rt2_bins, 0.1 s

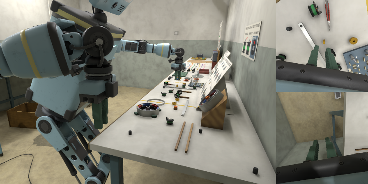R 267 -464 169, -1 1 -100, 13 99 1, 21. L 525 601 74, -1 0 -100, 79 62 0, 21. Base. Camera 433 -896 385, -15 95 -28, 99 15 0

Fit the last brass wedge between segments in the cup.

0 128 128 128 128 128 128 207 129 130 126 128 128 129 207 128 128 128
